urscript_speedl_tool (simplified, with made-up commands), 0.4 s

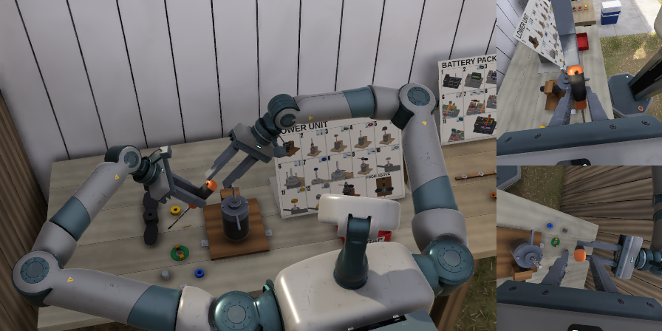R -114 1113 1084, -68 71 -19, -69 -70 -18, 51. L -171 1169 1068, 64 75 18, 26 0 -96, 31. Camera 2287, -2 70 71, 100 3 0

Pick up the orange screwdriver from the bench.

right: speedl(in_tool([0.001, 0.000, 0.104, -0.01, 0.00, -0.01]), a=5)
right: rq_move(153)
left: speedl(in_tool([-0.001, 0.001, -0.001, 0.00, 0.00, 0.00]), a=5)
left: rq_move(255)
